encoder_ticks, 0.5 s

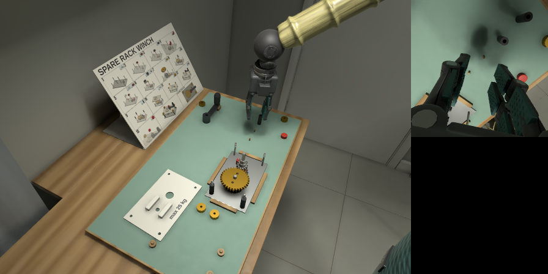R joints 145 30 26 112 -49 -55 89, 685 -227 119, 0 1 -100, -75 -66 0, 40. Torso joints 522. Camera 309 438 701, 49 -54 -69, -73 -69 2
3700,2395,2339,3318,1492,1422,3058,40,522

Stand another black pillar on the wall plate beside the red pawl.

3693,2426,2287,3297,1465,1434,3055,40,523
